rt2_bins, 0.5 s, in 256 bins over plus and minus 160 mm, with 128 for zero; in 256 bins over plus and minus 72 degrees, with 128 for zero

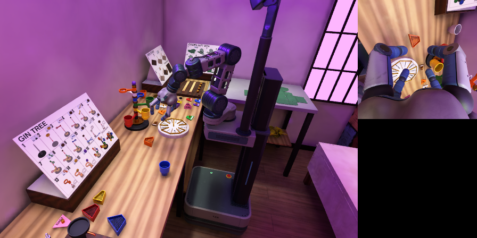R 414 272 227, 38 -2 -92, 58 -77 26, 72, tips 0 -45 158, 46 0 158, 0 46 157, -45 0 157. Base. Camera 102 1253 802, 18 -84 -51, -97 -23 4

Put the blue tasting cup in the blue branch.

0 94 216 82 124 145 145 141 128 128 128 128 128 128 128 128 128 128 128 128 128 128 128
